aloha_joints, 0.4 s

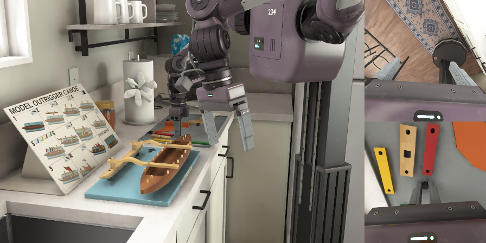R joints 88 99 -127 114 -53 -14 -46, 260 -447 18, 1 0 -100, -57 -82 0, 14. L joints 131 50 -141 105 -80 23 144, 426 348 233, -18 12 -98, 19 -97 -16, 110. Torso joints 892. Base. Camera 803 1086 487, -33 -91 -25, -94 34 0
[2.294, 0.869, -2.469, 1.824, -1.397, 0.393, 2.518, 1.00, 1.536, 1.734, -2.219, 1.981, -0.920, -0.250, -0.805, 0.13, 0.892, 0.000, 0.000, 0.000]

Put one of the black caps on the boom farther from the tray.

[2.293, 0.868, -2.469, 1.821, -1.397, 0.394, 2.516, 1.00, 1.585, 1.782, -2.043, 2.102, -1.163, -0.231, -0.692, 0.00, 0.892, 0.000, 0.000, 0.000]
